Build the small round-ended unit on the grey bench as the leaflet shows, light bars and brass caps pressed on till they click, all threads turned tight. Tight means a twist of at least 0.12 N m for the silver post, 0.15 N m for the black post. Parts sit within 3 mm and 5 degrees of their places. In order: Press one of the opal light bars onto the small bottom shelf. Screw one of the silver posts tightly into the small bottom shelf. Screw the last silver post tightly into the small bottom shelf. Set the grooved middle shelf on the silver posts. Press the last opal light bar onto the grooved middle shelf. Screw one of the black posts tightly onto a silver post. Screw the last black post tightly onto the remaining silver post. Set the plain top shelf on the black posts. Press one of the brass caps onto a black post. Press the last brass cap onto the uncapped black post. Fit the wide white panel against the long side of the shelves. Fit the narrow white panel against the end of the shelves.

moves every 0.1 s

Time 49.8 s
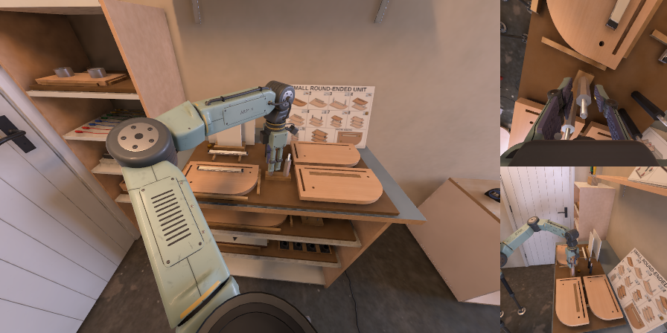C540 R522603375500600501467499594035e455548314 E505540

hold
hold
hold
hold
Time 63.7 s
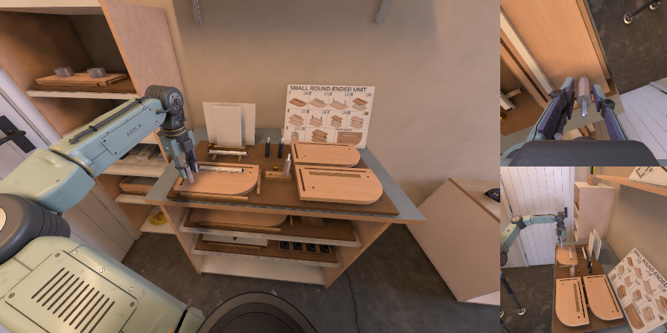C540 R446602362500600500460500408031e423556276 E505540

R500500500500439500500
R500500500500440500500e504486497
R500500500500439500500e501496499
R500500500500440500500
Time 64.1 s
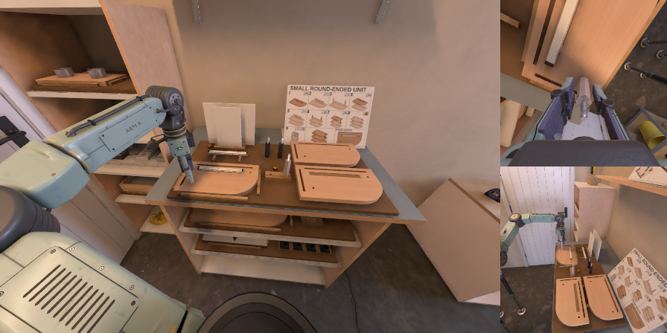C540 R446602363500600500548500412031e425552275 E505540

R500500500500440500500e500500500
R500499500499440500500
R500500500500441500500e501498500
R500500500500441500500e499503500
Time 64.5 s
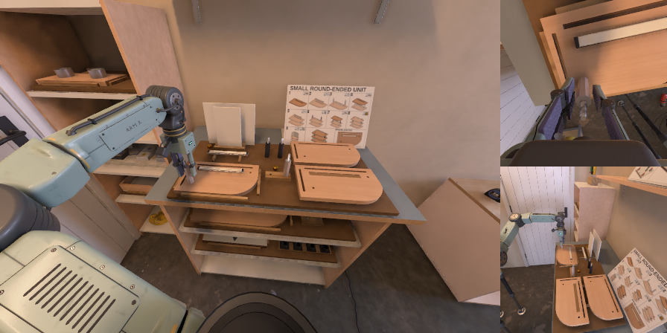C540 R446602363500600500598500482031e425551275 E505540

R500500500500440500500
R500500500500439500500e499503500
R500500500500440500500
R500500500500439500500e499503500
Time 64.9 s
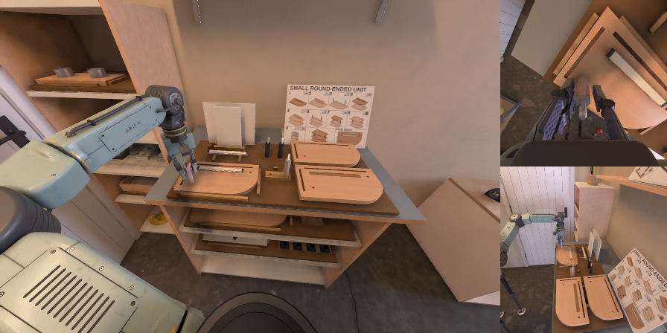C540 R446602362500600500576500565031e425551275 E505540

R499500500500439500500
R500501500500440500500
R500500500500440500500e499501499
R501499500500440500500
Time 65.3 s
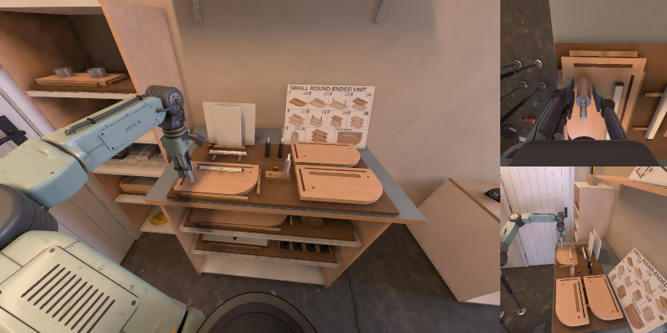C540 R446602362500600500507500600031e425551275 E505540

R500500500500448499469e498505501
R500500500500489500500
R500501500500533500500
R500500500500555500500
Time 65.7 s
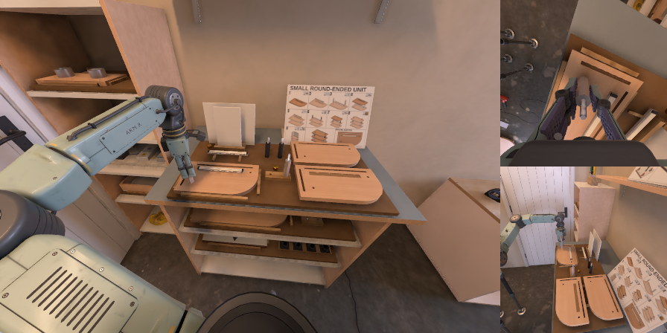C540 R446602362500600500478500598021e424555276 E505540

R500500500500560500500e496516504
R500500500500562500500
R500500500500561500500e498512504
R500500500500561500500e499504500
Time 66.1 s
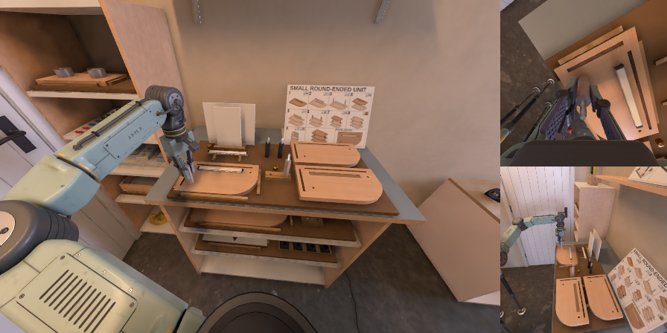C540 R446602362500600500562500578020e422561278 E505540

R500500500500560499500e501495499
R500500500500561499500
R500500500501561500500e499504500
R500500501501560500500e500497497
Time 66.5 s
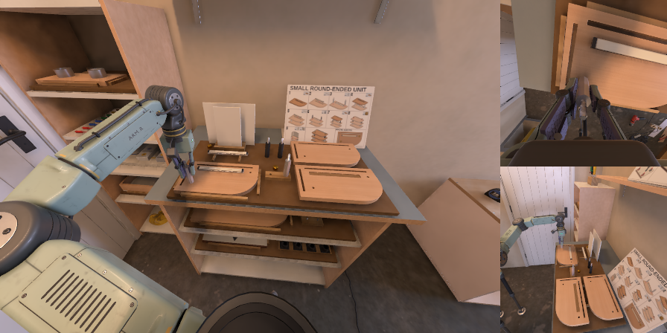C540 R446602362500600500600500500020e422562278 E505540

R500500501500560499500e500498498
R500500501500560499500e499504501
R500500500500560500500e500498499
R501500500500560500500e500499499
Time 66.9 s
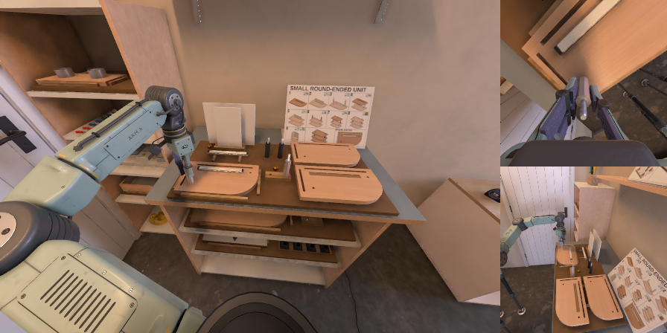C540 R446603362500600500572500430020e422561278 E505540

R501500500500561499500e499505500
R501500500500560499500e501497500
R501500500500560500500e501497500
R501500500501560500500e499505501
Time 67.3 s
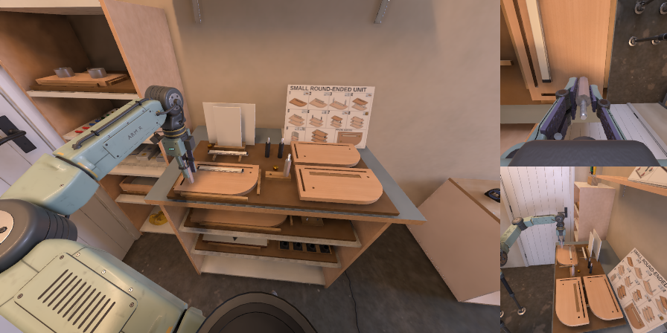C540 R446602362500600500479500402020e422561277 E505540

R501500500500560499500e499503499
R501500500500561499500e500498498
R501500500500561500500e500501501
R501500500500561500500
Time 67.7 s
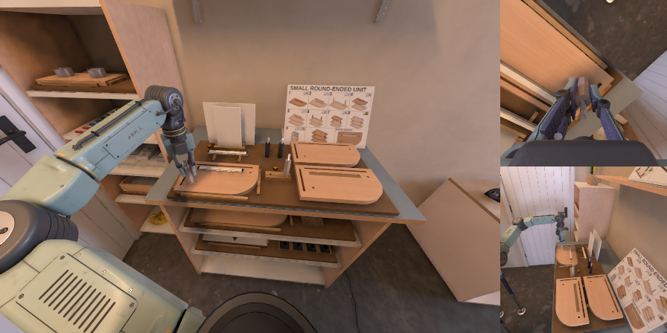C540 R446602362500600500411500454020e422561278 E505540

R501500500500557499500e498511502
R501500500500537499500
hold
hold
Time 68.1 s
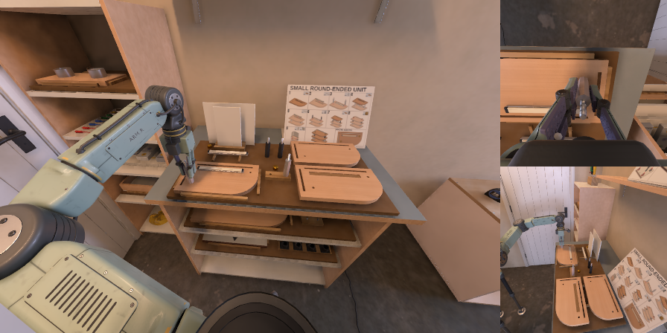C540 R446602362500600500400500507020e422564279 E505540

hold
R501500500500475500511
R501500500500450500500e501492497
R500500500500440500500e502486495
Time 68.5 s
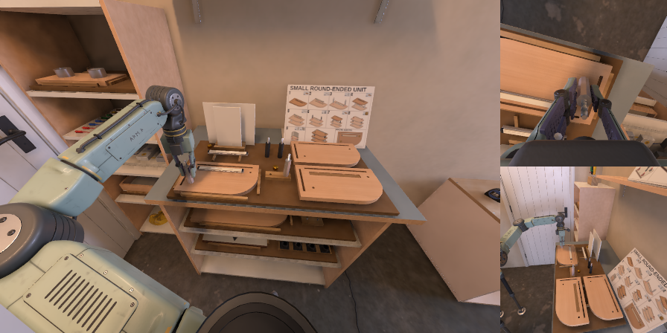C540 R446602363500600500401500484024e422563278 E505540

R499500500500439500500
R500500500500439500500e502488496
R500500500500439499500
R500499500500438500500e503486495
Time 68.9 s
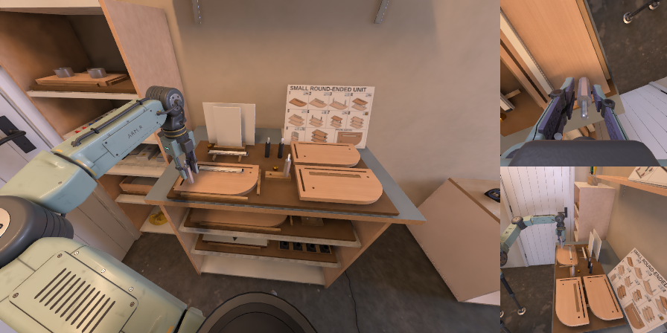C540 R446603363500600500460500408031e423558277 E505540

R500500500500438500500e504484495
R500500500500440500500e505483496
R500500499500440500500
R500500500500439500500e501498500
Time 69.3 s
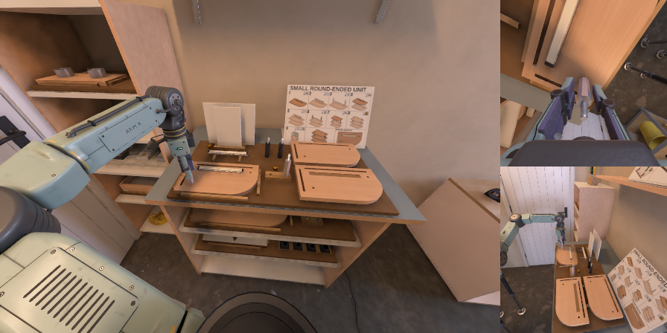C540 R446603362500600500548500412031e425551275 E505540

R500500500500440500500
R500500500500440500500e500501501
R500500500499441500500
R500500500500439499500e500501501
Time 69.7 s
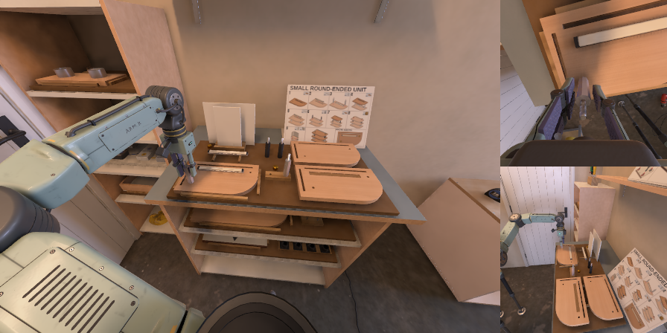C540 R446602362500600500596500471031e425551275 E505540

R500500500500440500500e499502500
R500500500500440500500
R500500500500441500500e499502501
R500500500500440500500
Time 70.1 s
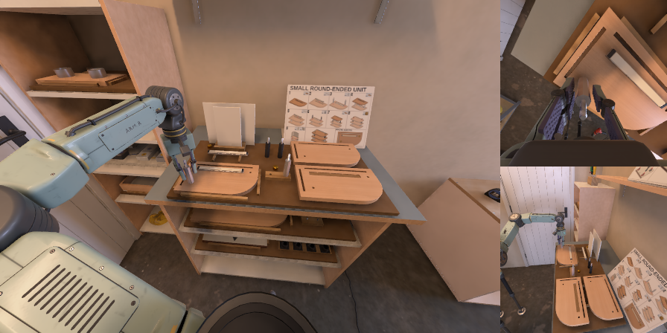C540 R446602362500600500575500566031e425552275 E505540

R500500500499440500500e499504501
R500500500499439500500
R500500500500440500500
R499500500500440500500e500499499
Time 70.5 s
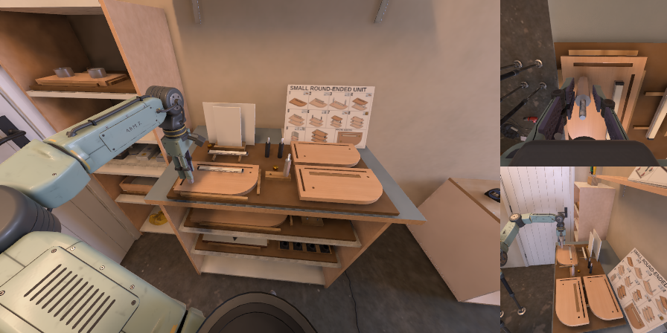C540 R446603363500600500508500600031e425551275 E505540

R500500500500447500469
R500501500500489500500
R500500500500534500500
R500500500500556500500e496514503
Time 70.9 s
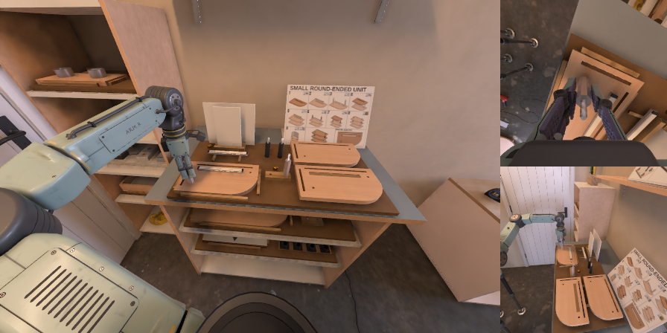C540 R446602362500600500478500598021e424554276 E505540

R500500500500560500500
R500500500500561500500e496514502
R500500500500561499500
R500500500501560500500e497512503
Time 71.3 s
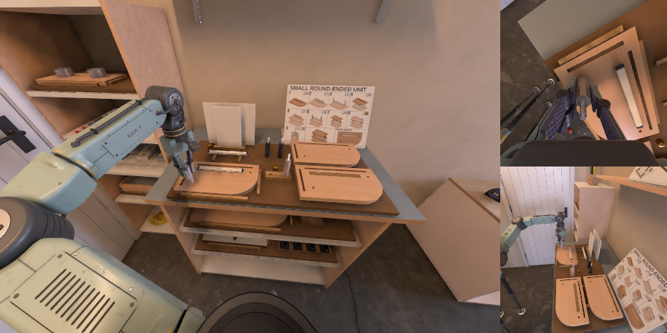C540 R446602362500600500562500578020e423560277 E505540

R500500500501560500500
R500500500500559500500e500500500
R500500501500561500500e501495499
R500500500500561499500e500501500
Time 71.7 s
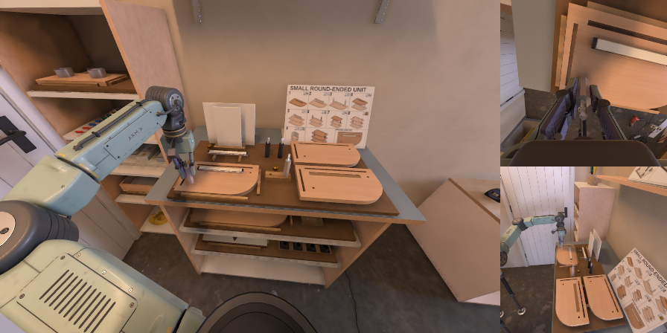C540 R446603362500600500599500512020e422561278 E505540

R500500501500561499500e500500499
R500500501501560499500e500498498
R500500500501560500500e499502500
R500500500500561500500e500501501
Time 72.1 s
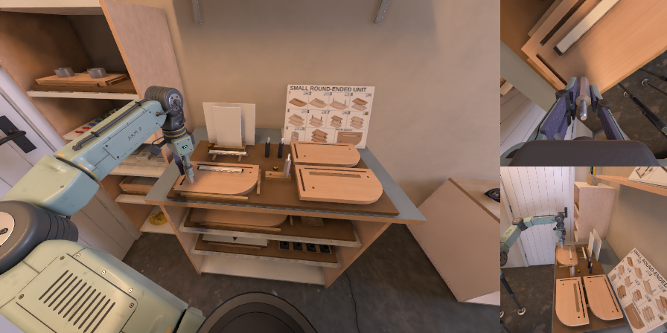C540 R446603362500600500563500422020e422562278 E505540

R500500500500560500500e501497500
R501500500501561500500e500501500
R501500500500559500500e499504500
R501500500500561500500e500497498
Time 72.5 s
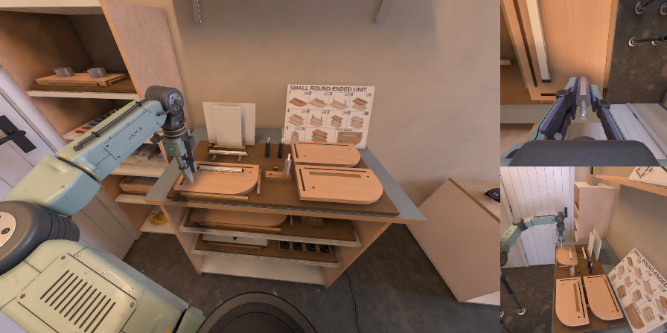C540 R446602362500600500490500400020e422562278 E505540

R501500500501561499500e500499500
R501500500500560499500e499504500
R501500500500560499500e500498498
R501500500501560499500e500499499
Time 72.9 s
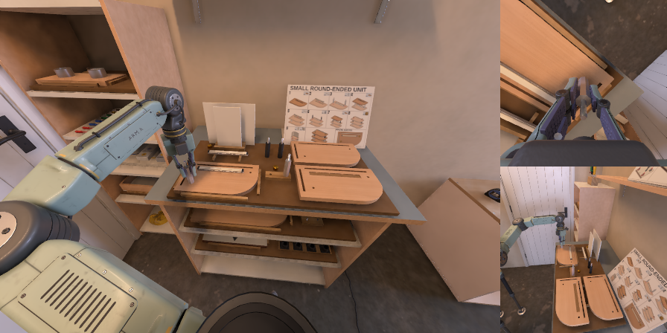C540 R446603362500600500410500455020e422561277 E505540

R501500500501556499500
R501500500500535499500e499507502
R501500500500514500500
hold
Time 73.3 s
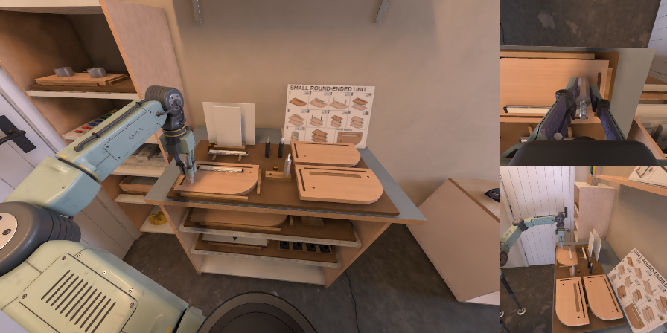C540 R446602362500600500400500507020e422562278 E505540

hold
R501500500500475499511
R501500500500450499500e501491497
R501500500500439500500
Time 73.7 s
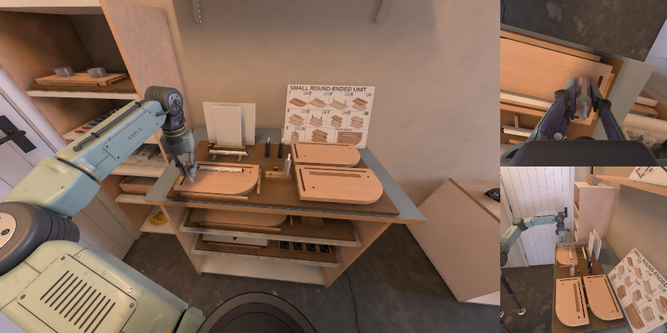C540 R446603362501600500401501485023e422561277 E505540

R500500500500438500500e503485496
R499501500499439500500
R499499500499440500500e504485497
R500499500500440500500
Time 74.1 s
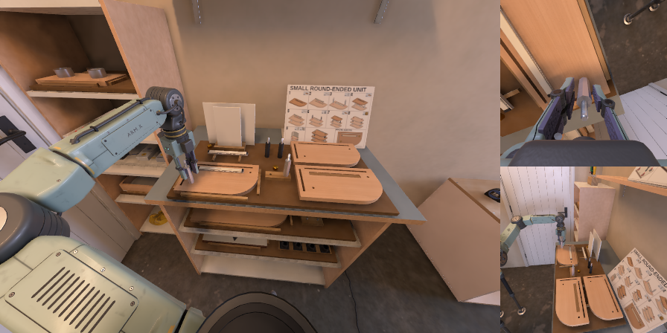C540 R446603362500600499461500408031e424555276 E505540

R500500500500440500500e505484495
R500500500500440500500e502494498
R500500500500439500500
R500500500500440500500e500500500
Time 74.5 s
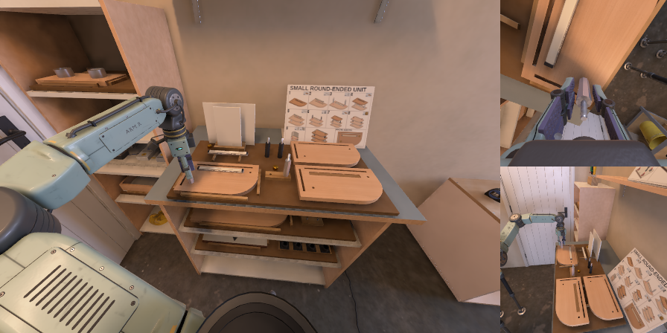C540 R446603363501600500547500412031e425552275 E505540

R500500499499439500500e500501500
R500500500500439500500
R500500500500439500500e499502501
R500499500500440500500
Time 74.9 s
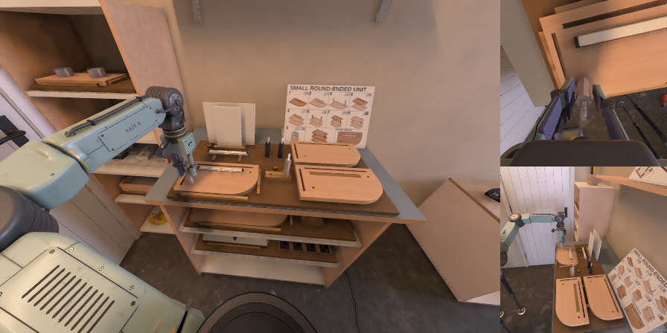C540 R446603362500600500598500482031e425552275 E505540

R500500500500440500500e499503501
R500500500499440500500
R500501500499440500500
R500500500500439500500e500500500
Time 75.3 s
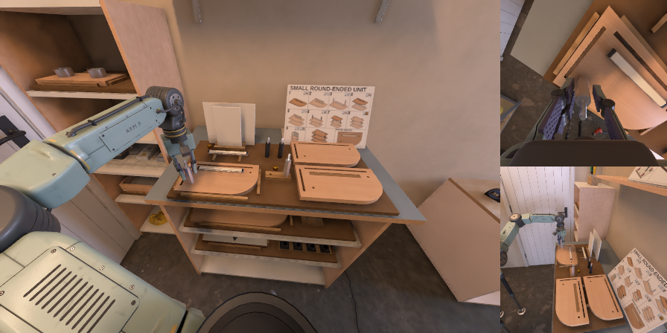C540 R446603362500600499576500565031e425551275 E505540

R500500500500440500500
R500500500500439500500e498504500
R500499500500439500500
R500500500500439500500e499502500
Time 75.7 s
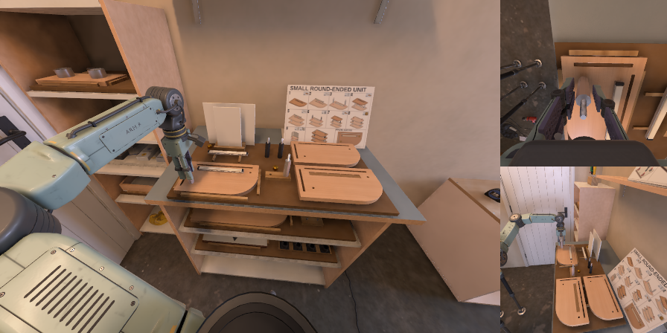C540 R446603362500600500508500600031e425552275 E505540

R499500500500448500469
R500500500500489500500
R500500500500534500500
R500501500500557500500
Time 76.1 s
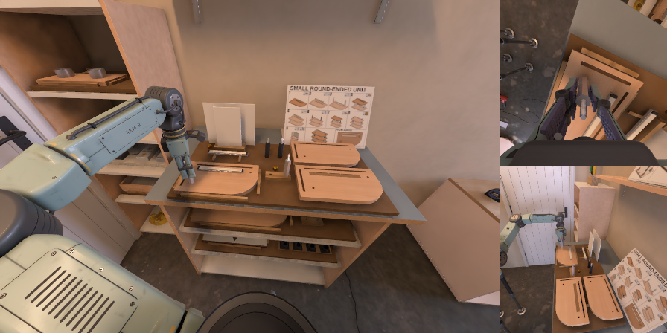C540 R446603362500600500468500595021e424554276 E505540

R500501500500560500500e496516504
R500501500500561500500
R500501500500561500500e497513502
R500501500500560500500
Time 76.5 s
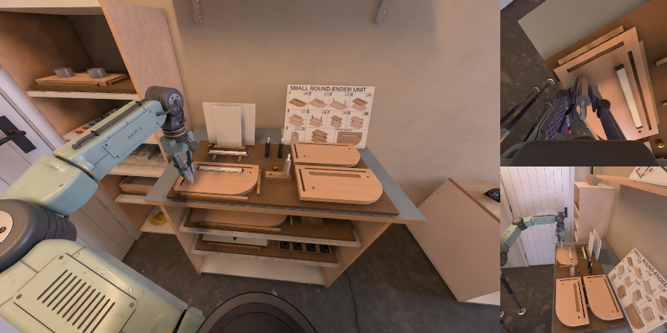C540 R446603362500600500553500585020e422561277 E505540

R500501500500561500500e500502501
R500501500500562500500e501496499
R500501500500560500500e500501501
R500501500500560499500e499502500
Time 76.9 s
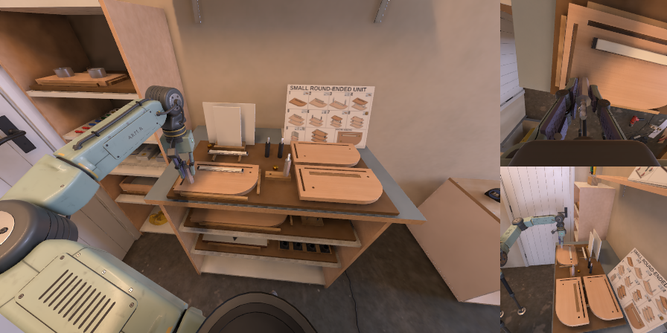C540 R446602362500600500600500501020e422561278 E505540

R500501500500561499500e500497498
R500501500501560500500e500501501
R500501501500560500500e499505500
R500501501500560500500e500498498
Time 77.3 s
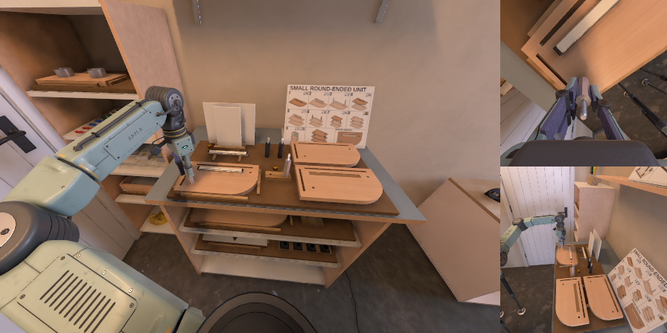C540 R446603362500600500563500422020e422562278 E505540

R500501501501560500500e500499499
R500501501501561500500
R500501501500561499500e500500500
R500501501500560499500e500496497
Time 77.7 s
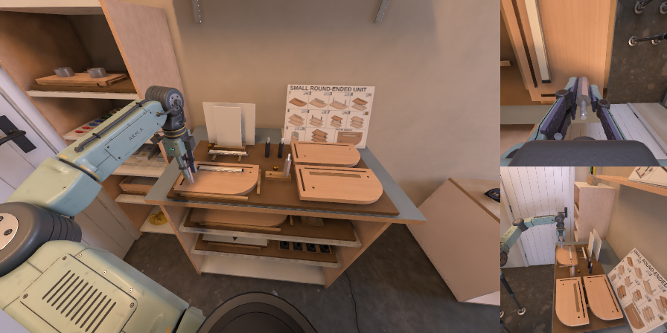C540 R446603362500600499478499402020e422562278 E505540

R500501501501560500500e499503500
R501501501501561500500e500499499
R501501501501559499500e500497498
R501501501501562499500
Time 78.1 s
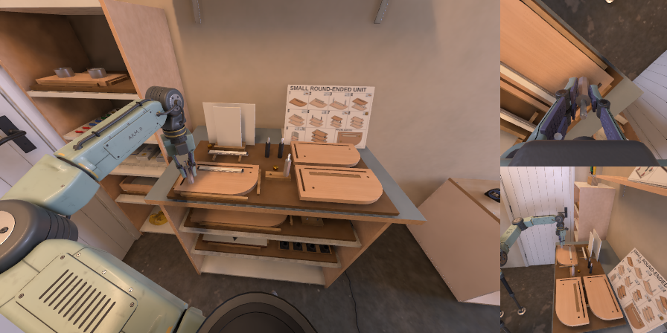C540 R446603362500600500411500455020e422561278 E505540

R500500500500490500500e500500500
hold
hold
hold
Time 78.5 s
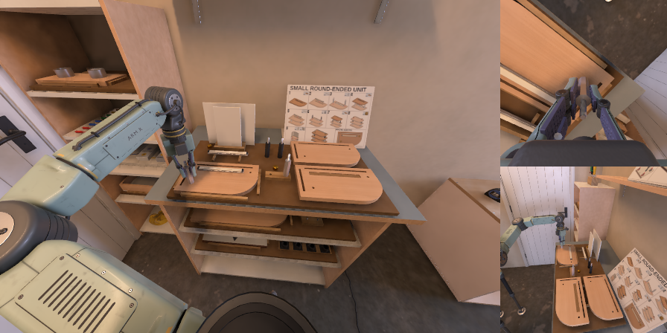C540 R446603362500600500415500447020e422561277 E505540

hold
R500500500500507500500
R500500500500515500500
R501500500500518500500
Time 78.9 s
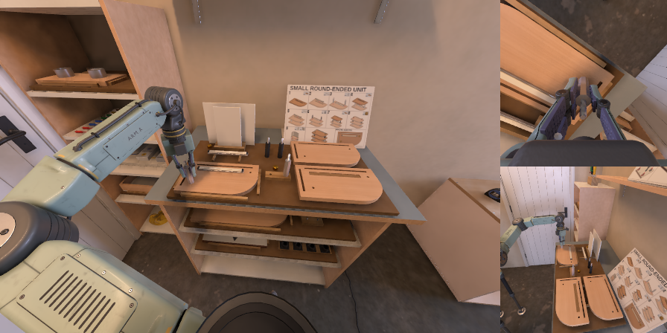C540 R446603362500600500410500456020e422562278 E505540

R501500500500517500500e500501501
R500500500500514500500
R500500500500509500500
hold
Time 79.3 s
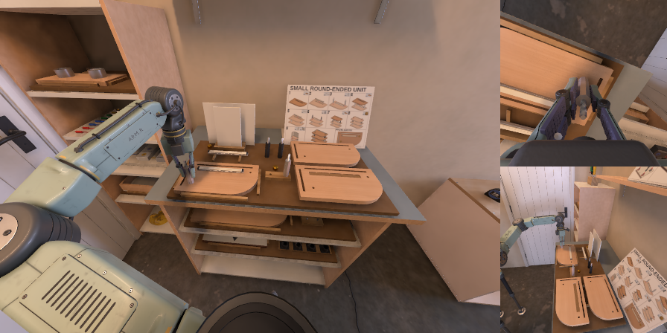C540 R446603362500600500404500473020e422563278 E505540

R500500500500502500500
hold
hold
R500500500500501500520
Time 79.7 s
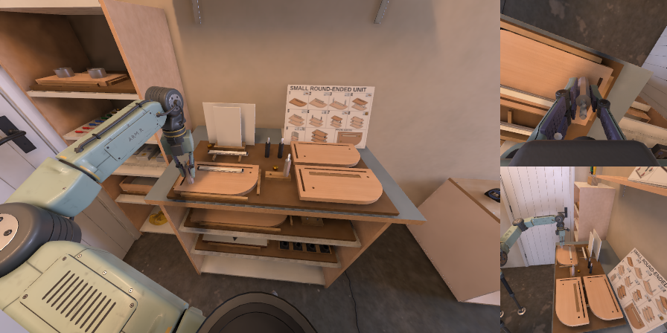C540 R446603362500600500403500475020e422563278 E505540

hold
hold
hold
hold
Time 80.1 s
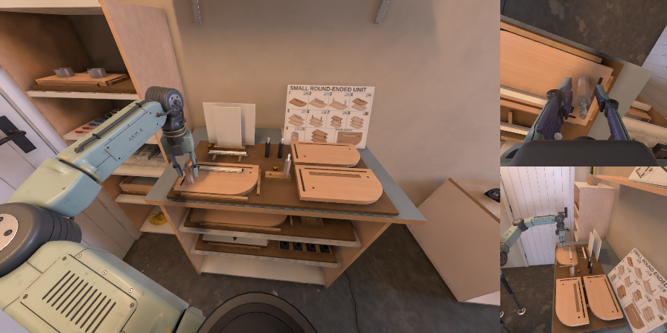C540 R446603362500600500403500476040e422563278 E505540

hold
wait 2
R500486500500490500500
R500471500500480500500
R501459500500472501500e510472502
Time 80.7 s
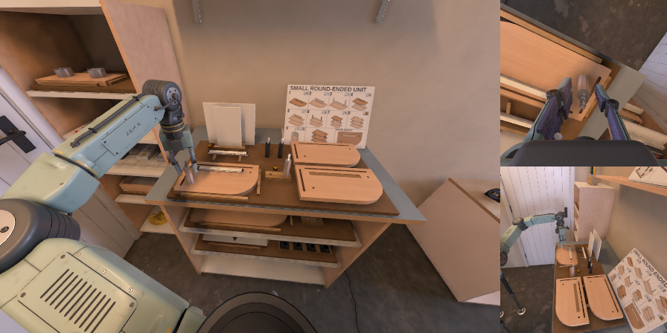C540 R446599362500600500406500467040e423560278 E505540

R501456500500469500500e512469501
R502462500500473500500e511474502
R505472501500477500500e510480503
R515484503500478500500
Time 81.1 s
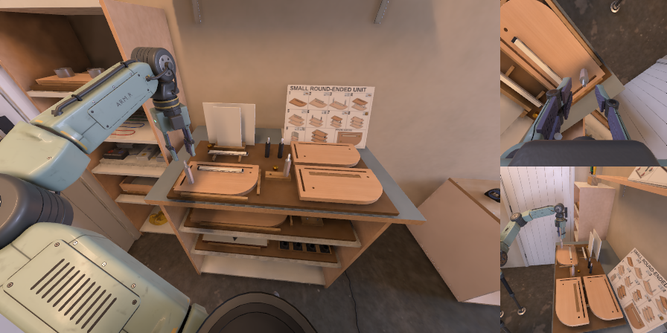C540 R447581363500600500429500429040e428548279 E505540

R527493505500476500500
R542499507500470500500e513486512
R553501509500463500500
R560500510500458500500e518491524
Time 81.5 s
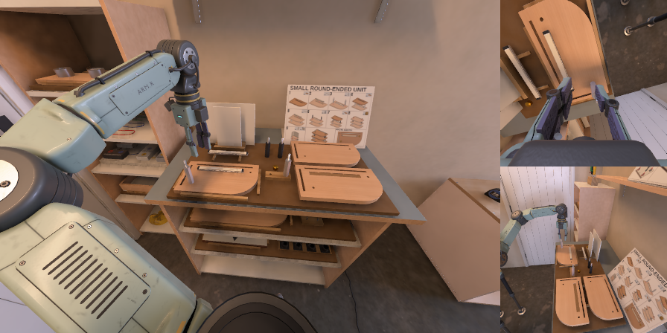C540 R460579365500600500460500408040e433542284 E505540

R563500510500455500500e519499531
R564501511500454500500e522500533
R564501511500454500500e525502534
R564500511500454500500e528502534
